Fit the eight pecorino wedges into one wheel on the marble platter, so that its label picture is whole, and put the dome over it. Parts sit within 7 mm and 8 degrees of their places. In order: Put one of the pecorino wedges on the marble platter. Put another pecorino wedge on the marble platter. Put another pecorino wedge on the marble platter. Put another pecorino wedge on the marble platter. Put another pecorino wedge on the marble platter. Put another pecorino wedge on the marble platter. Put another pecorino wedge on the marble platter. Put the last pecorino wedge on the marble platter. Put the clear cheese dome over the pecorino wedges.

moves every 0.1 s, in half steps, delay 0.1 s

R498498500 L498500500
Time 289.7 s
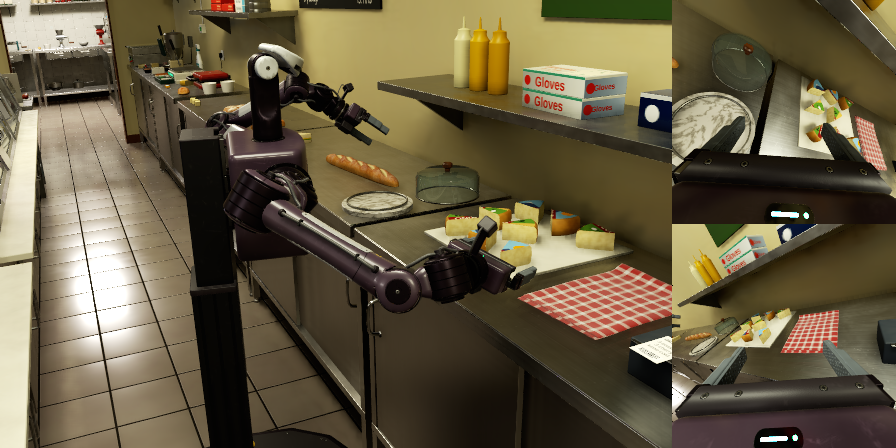C519 R570615541560518578573527438110e461579528 L526604762579560507540457419110e406594772

R498494500 L498494500
R499480502e500482500 L496482501e500482500
R497464503e500464500 L497468503e498464499
R496452501e500456500 L497454503e500456500
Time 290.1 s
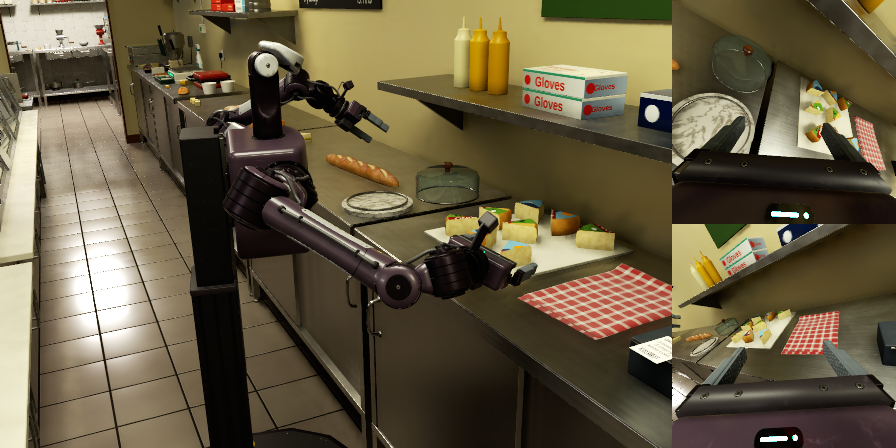C519 R570612541560518578573527438110e461578528 L526601762579560507540457419110e406593772

R496446501e498456500 L496448501e507456504
R498450500e500456500 L498450500e505458505
R498454500e500458500 L498454500e502456501
R499458502e502460500 L499460502e500458500
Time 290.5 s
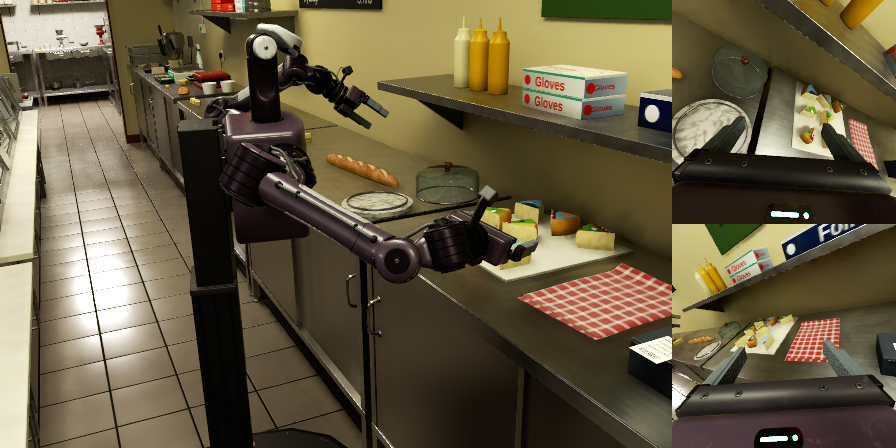C519 R570600541560518578573527438110e460565528 L526589762579560507540457419110e407580773

R496460501e500462500 L499462502e500462500
R496464501e502464500 L496466501e498464499
R498474500e504466499 L496476501e493466496
R499490502 Le495482497
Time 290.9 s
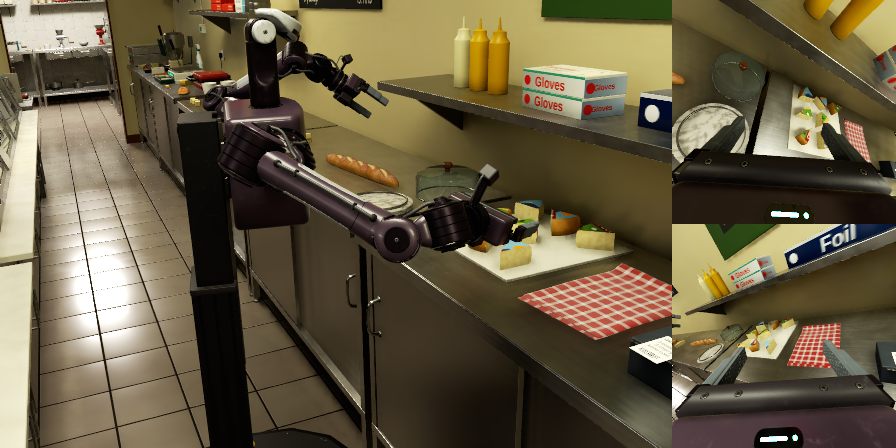C519 R570593541560518578573527438110e460559528 L526582762579560507540457419110e407574772

L498498500
hold
hold
R496496501
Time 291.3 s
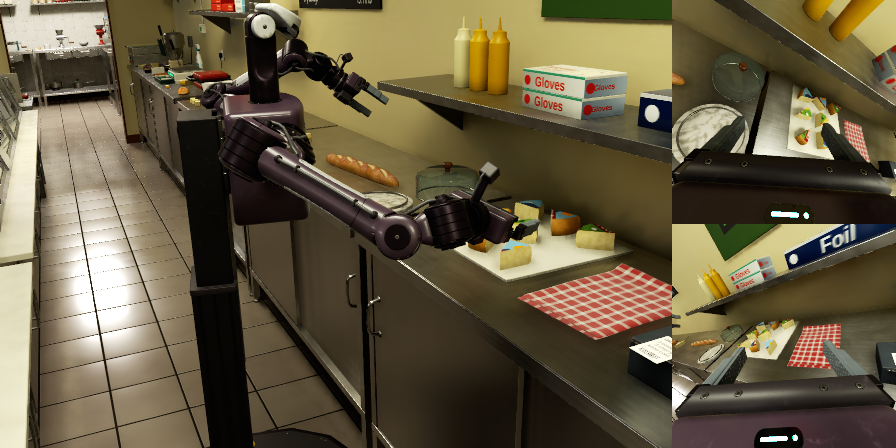C519 R570592541560518578573527438110e461557528 L526581762579560507540457419110e406572772

B501499499
B505492492
B512480480
B519468468
B525459459
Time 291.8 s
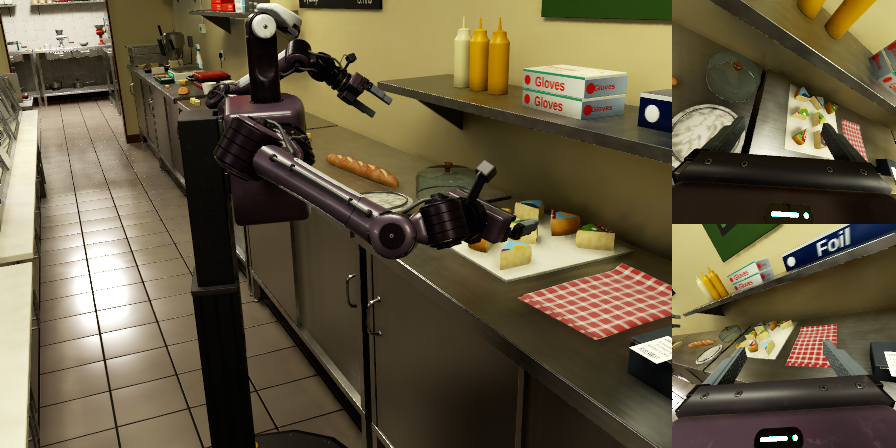C519 R568591533563518575571527434110e460557520 L534582755580560503536456418110e419572767

B528453453
B529450451
B528451451
B526455455
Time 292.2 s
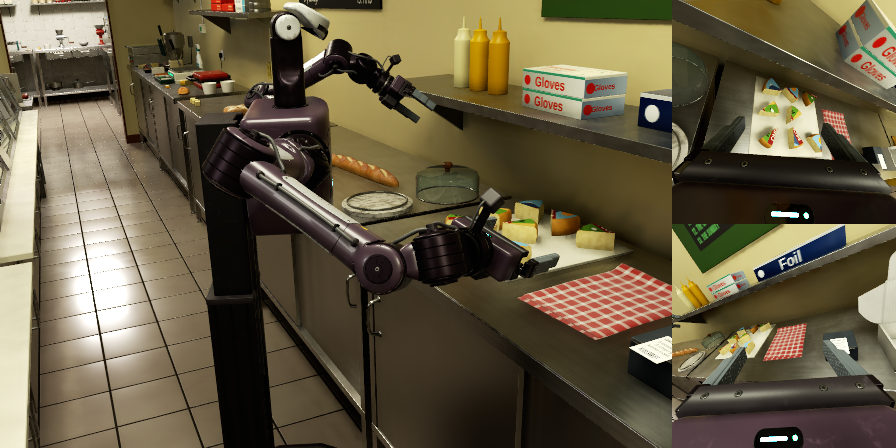C519 R567593494573518566560528425110e456556499 L565582718579561492524457413110e452572749

B522463462
B516473472
B510484484
hold
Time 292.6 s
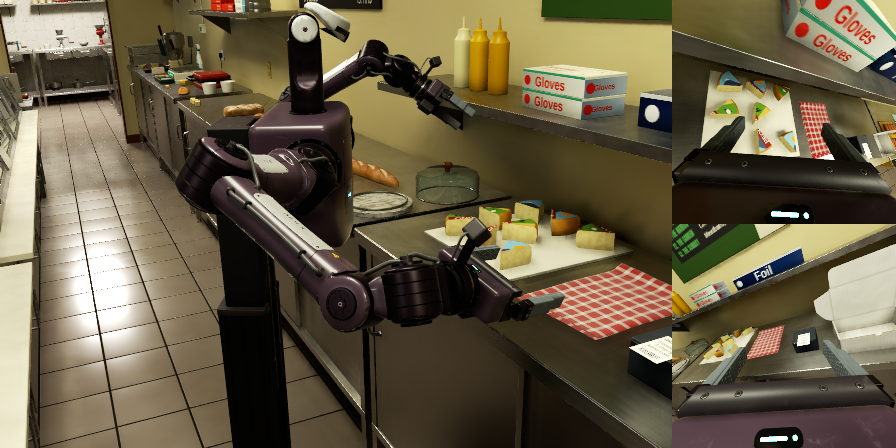C519 R560593468579518558553528420110e451556489 L581581692578561484515458411110e468572737

hold
hold
hold
hold
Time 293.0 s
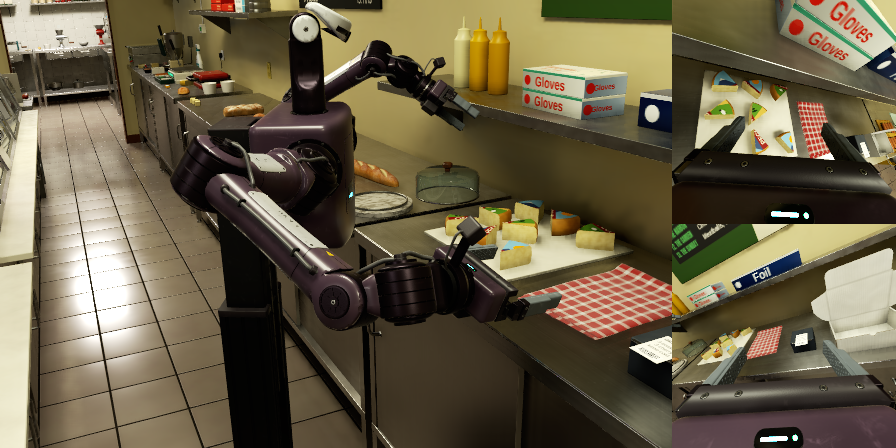C519 R559591469580518557552527419110e451556487 L582581693578560483514457411110e470572736

hold
hold
hold
hold
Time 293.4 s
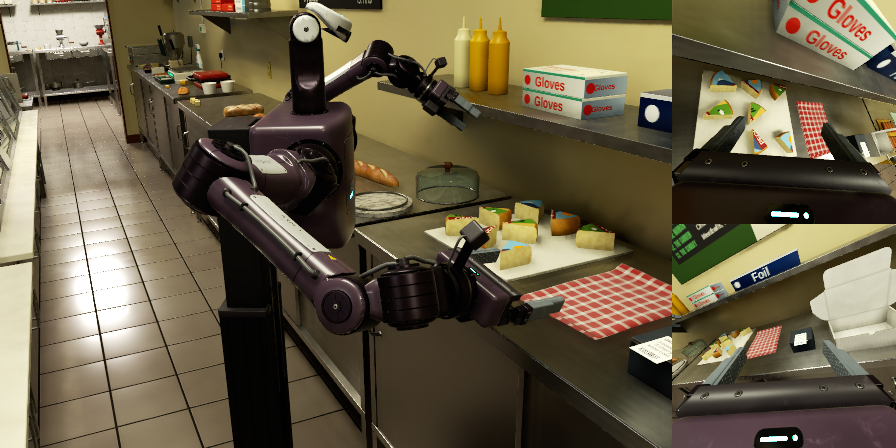C519 R560593467580518557552528419110e452557487 L583581691578561483514457411110e471572736

hold
L519510493502504489500
L543522483505510478500
L561530479505512470500
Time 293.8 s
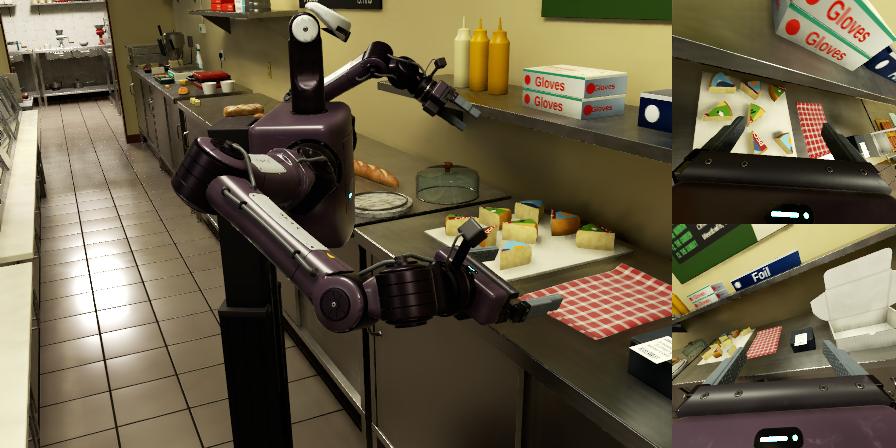C519 R559592468580518557552527419110e451556487 L584582691580558483512457410110e470572736

L571536477506510464500
L578542473505504460500
L582548472503498460500
L583552476502490467500
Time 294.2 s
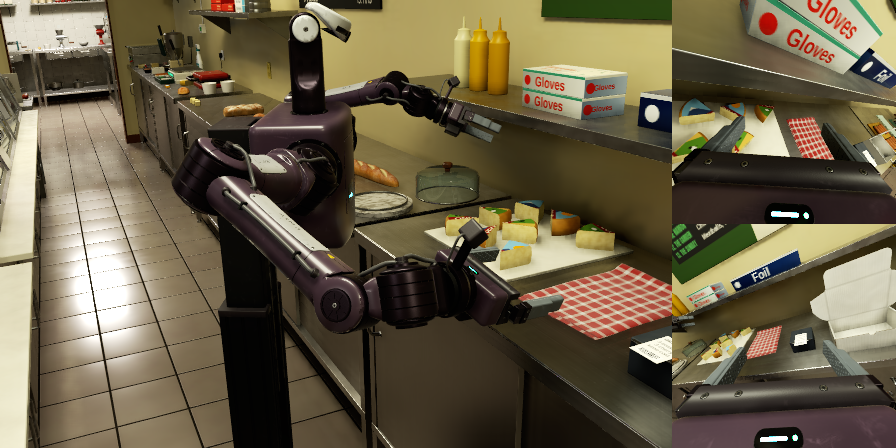C519 R560592468580518557552527419110e451556487 L600590685590537479495460408110e472573737

L584556480502482473500
L580560483502476481500
L578566483502470489500
L576570482501466498500
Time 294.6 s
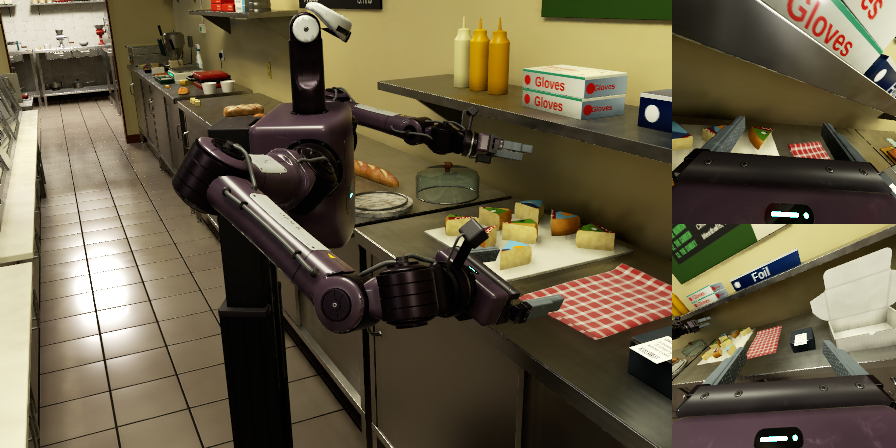C519 R560592468580518557552527419110e451556487 L619603679598519491498463407110e495576740

L572572483503462505500
L572574483506460515500
L570576481508462523500
L564568483508464527500
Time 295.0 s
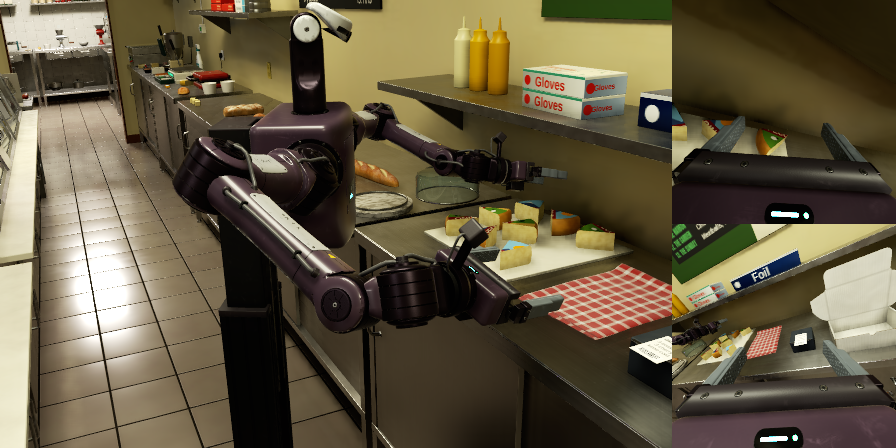C519 R560592468580518557552527419110e451556487 L636619675596523518525466409110e526587732

L556564487509466531500
L551566490511468536500
L547568491510470543500
L540564488507476537500
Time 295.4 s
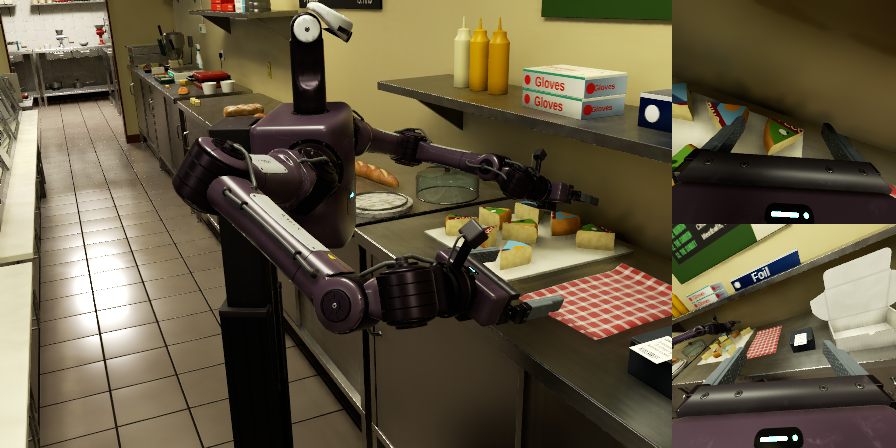C519 R560592467580518557552527419110e451556487 L650634671580541544554483418110e545605713

L532552488504484526500
L523530492503492514500
L510510498501498506500
hold
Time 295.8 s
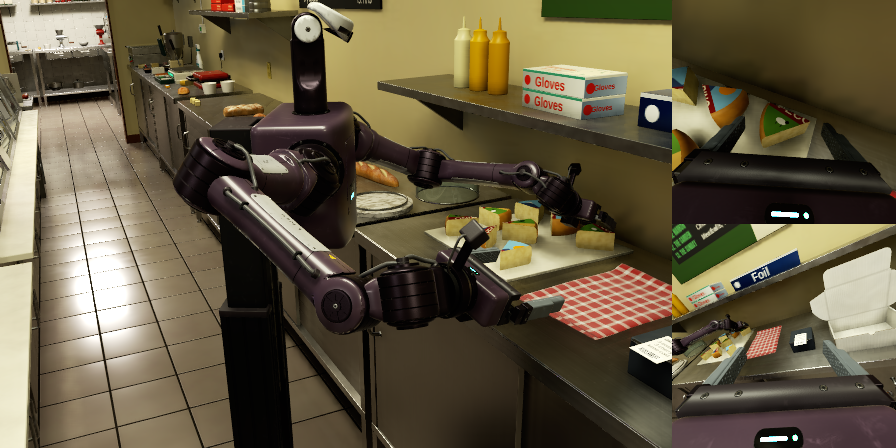C519 R560592467580518557552527419110e451556487 L658646669563554556567500425110e554612694

hold
L499500502
hold
hold
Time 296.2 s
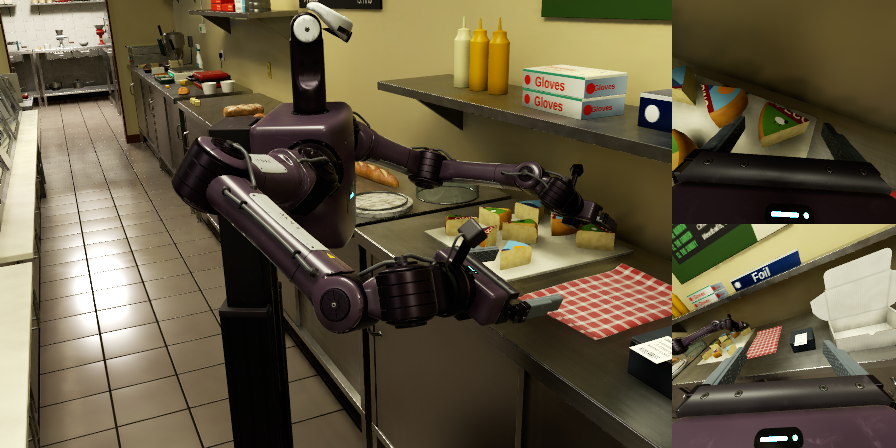C519 R560592468580518557552527419110e451556487 L658646669563554556566500425110e554612694

hold
L497496503
L495496505
hold
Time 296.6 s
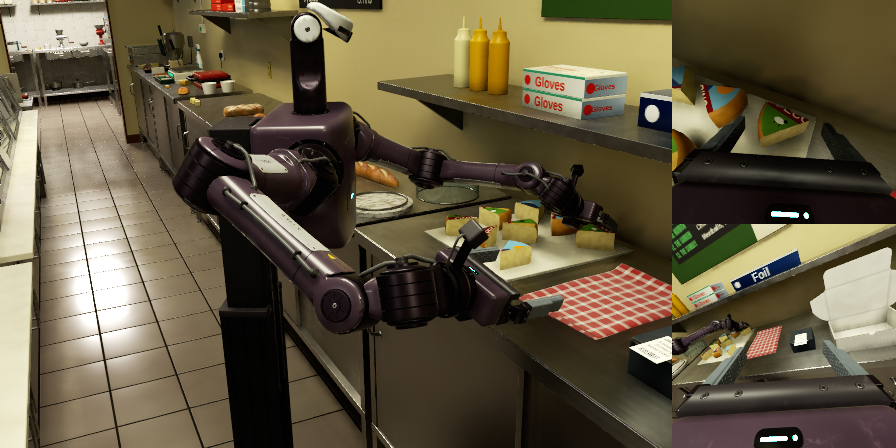C519 R560592467580518557552527419110e451556487 L658646669563554556566500425110e554612694

hold
L499502502
L507516511
L517532521500498500500
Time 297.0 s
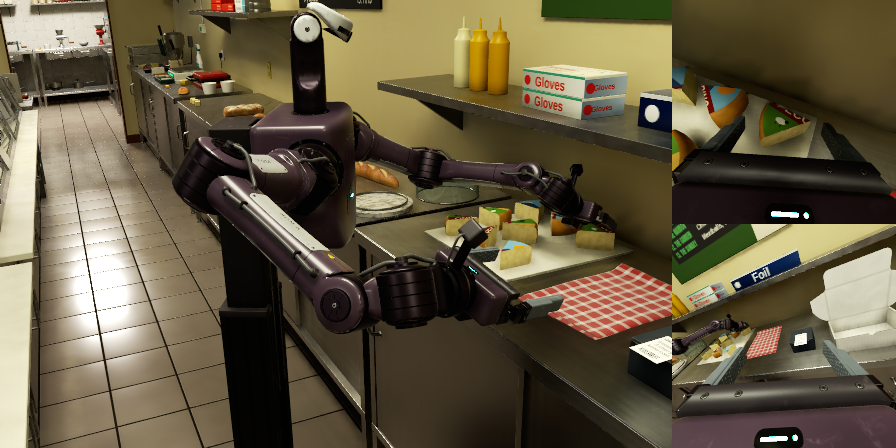C519 R560592467580518557552527419110e451556487 L658646669563554556566500425110e554612694

L523542525
L524546525
L520538522
L512524518
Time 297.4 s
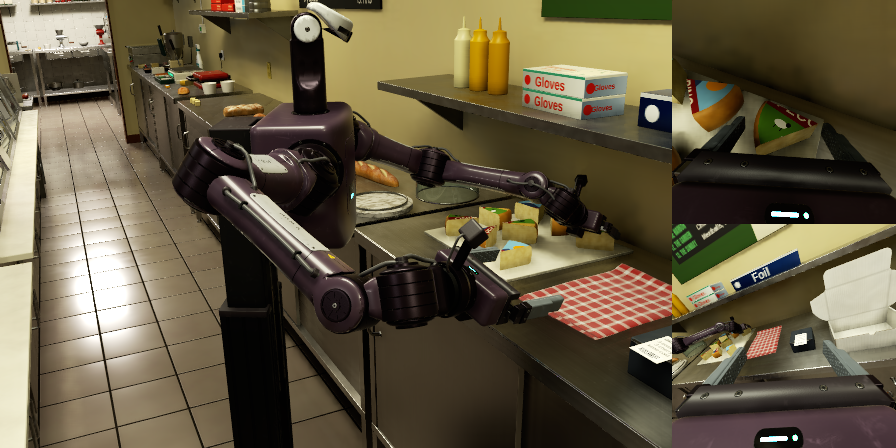C519 R560592467580518557552527419110e451556487 L664656674562554557567500426110e556610691

L504512509498500500500
L499504504
hold
hold
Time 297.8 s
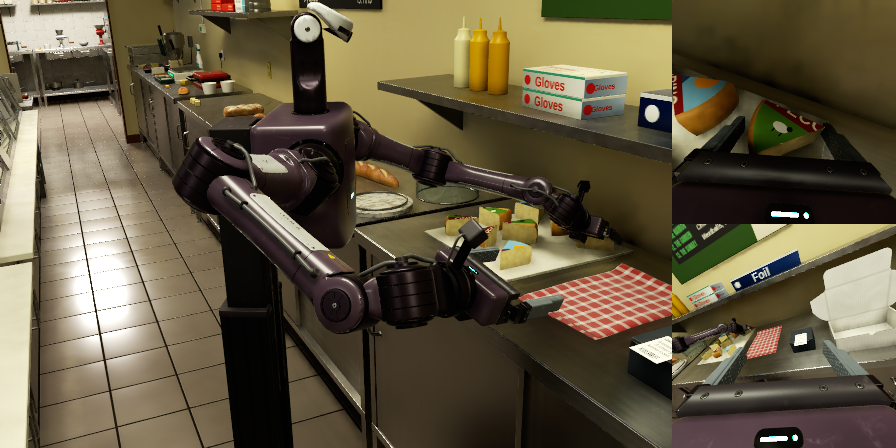C519 R560592467580518557552527419110e451556487 L666659676562555556567500426110e556610691

L499498502500500500475
hold
hold
hold
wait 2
